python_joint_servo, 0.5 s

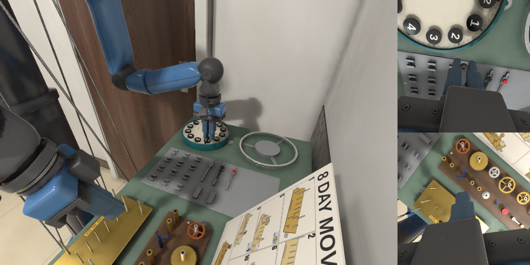R joints 21 -20 140 25 -105 -53, 345 -219 189, 34 31 -89, 67 -74 0, 0. L joints -5 -4 110 1 -106 87, 408 184 81, 0 -1 -100, 99 -15 0, 11. Torso joints 792. Base. Camera 544 -371 477, -25 79 -56, 96 29 -2
right.servo_j([0.361, -0.355, 2.443, 0.434, -1.834, -0.928])
right.gripper.move(0.000)
left.servo_j([-0.090, -0.064, 1.915, 0.010, -1.852, 1.513])
left.gripper.move(0.011)
torso.move(0.792)
base.move(0.000, 0.000, 0.000)

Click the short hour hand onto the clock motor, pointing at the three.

left.servo_j([0.219, -0.150, 1.987, 0.001, -1.842, 1.192])
left.gripper.move(0.000)
